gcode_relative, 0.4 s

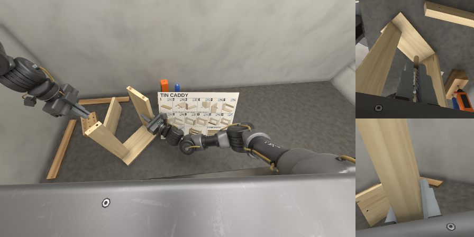R 512 165 182, 64 77 0, 77 -64 -1, 18. L 426 369 318, 0 -26 -97, 100 -4 1, 6. Base. Camera 118 -2 764, 53 -2 -85, -3 -100 0

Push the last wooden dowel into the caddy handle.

T1 G91 G1 X0.0 Y0.0 Z0.0 A0.0 B0.0 C0.0 S0.0
T2 G91 G1 X-47.4 Y-57.3 Z68.3 A0.0 B-0.1 C-25.4 S0.0
